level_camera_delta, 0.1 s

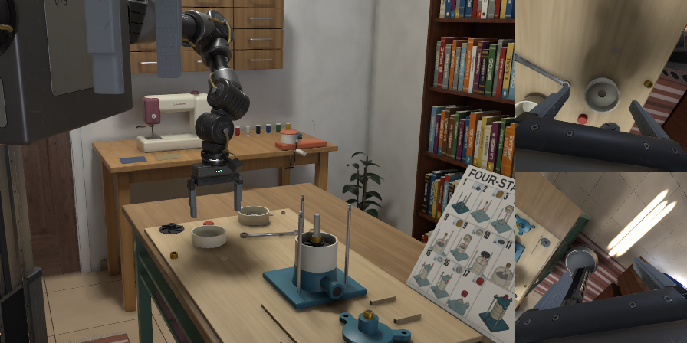R -94 42 478, 0 100 0, -22 0 -98, 110. L -103 468 1377, 0 100 0, -90 0 -44, 108. Base. Camera 579, 0 26 97, 100 0 0

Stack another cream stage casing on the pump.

R501500499 L482518519500500500500 B500500500
